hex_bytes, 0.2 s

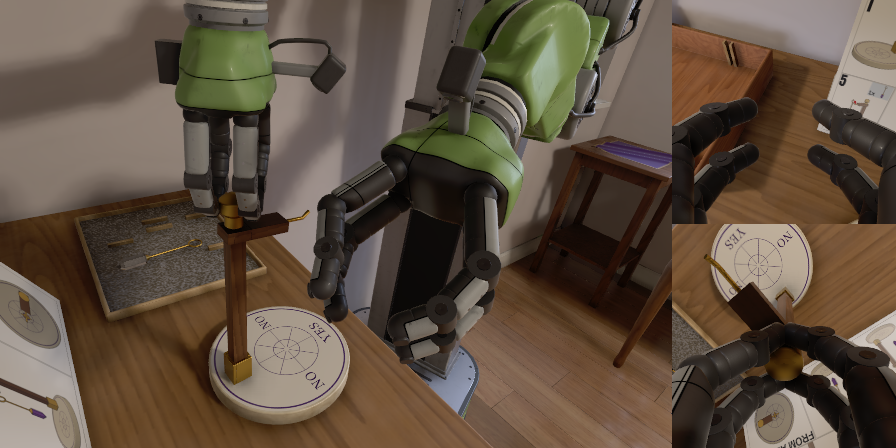R -77 183 344, 1 100 0, 0 0 -100, 0, tips 19 -4 145, 18 5 146, -18 5 145, -18 -4 146. L 37 168 194, -48 54 -70, -83 0 56, 36, tips 18 26 146, 18 -26 147, -18 -26 147, -18 26 147. Camera 430, 5 49 87, 100 -10 0

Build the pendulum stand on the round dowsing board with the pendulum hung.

7FC8078027FE804D2BFF3800800800800800800800800800800800800800800800800800800B65800800800800800800800800800800800800
